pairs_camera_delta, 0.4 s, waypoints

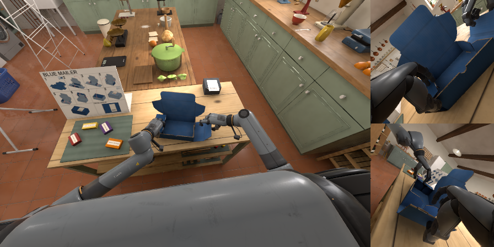R 121 18 737, -44 35 83, -85 -46 -26, 27, tips 17 16 108, 27 76 109, 6 44 75, -13 40 67. L -145 40 722, -1 27 96, -29 92 -27, 47, tips 16 -15 124, 26 -79 125, 6 -79 124, -15 -79 121. Head -8 59. Camera 1493, 0 -52 -85

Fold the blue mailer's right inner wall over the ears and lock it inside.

R: position x=-60 y=-29 z=-29 rotation rx=+0.5 ry=-1.1 rz=+0.6 grip=-1 thumb thumb_x=-1 thumb_y=+1 thumb_z=+0 middle middle_x=+0 middle_y=+0 middle_z=+0 ring ring_x=+0 ring_y=+0 ring_z=+0 | L: position x=-2 y=+9 z=+8 rotation rx=-1.5 ry=+0.0 rz=-0.3 grip=-3 thumb thumb_x=+0 thumb_y=+0 thumb_z=+0 index index_x=+0 index_y=+0 index_z=+0 middle middle_x=+0 middle_y=+6 middle_z=+1 ring ring_x=+0 ring_y=+0 ring_z=+0
